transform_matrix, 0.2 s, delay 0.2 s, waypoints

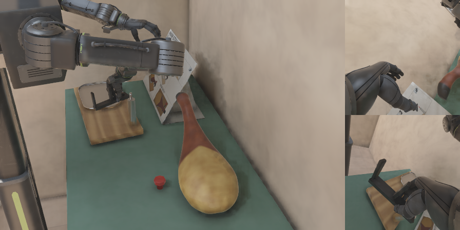R 287 78 202, 0 -1 -100, -36 93 0, 18, tips 14 24 104, 18 55 105, 4 54 104, -11 57 102, -23 53 92. L 466 202 350, 46 -34 -82, -67 48 -57, 66, tips 13 0 105, 18 -78 105, 3 -78 105, -10 -79 102, -24 -80 90. Base. Camera 54 -1176 909, 29 80 -53, 94 -35 -1
right matrix: -0.934 -0.357 -0.004 0.287 -0.357 0.934 -0.007 0.078 0.006 -0.005 -1.000 0.202; gripper: 0.018; thumb: 0.014 0.024 0.104; index: 0.018 0.055 0.105; middle: 0.004 0.054 0.104; ring: -0.011 0.057 0.102; little: -0.023 0.053 0.092
left matrix: -0.584 -0.670 0.459 0.466 -0.812 0.477 -0.337 0.202 0.007 -0.569 -0.822 0.350; gripper: 0.066; thumb: 0.013 0.000 0.105; index: 0.018 -0.078 0.105; middle: 0.003 -0.078 0.105; ring: -0.010 -0.079 0.102; little: -0.024 -0.080 0.090
base: 0.000 0.000 0.000

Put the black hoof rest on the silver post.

right matrix: -0.993 -0.116 0.001 0.326 -0.116 0.993 -0.005 0.132 0.000 -0.005 -1.000 0.203; gripper: 0.003; thumb: 0.014 0.047 0.095; index: 0.017 0.042 0.101; middle: 0.004 0.048 0.102; ring: -0.010 0.054 0.101
left matrix: -0.584 -0.670 0.459 0.466 -0.812 0.476 -0.338 0.203 0.008 -0.570 -0.822 0.350; middle: 0.003 -0.079 0.105; little: -0.024 -0.081 0.089
base: 0.000 0.001 -0.001
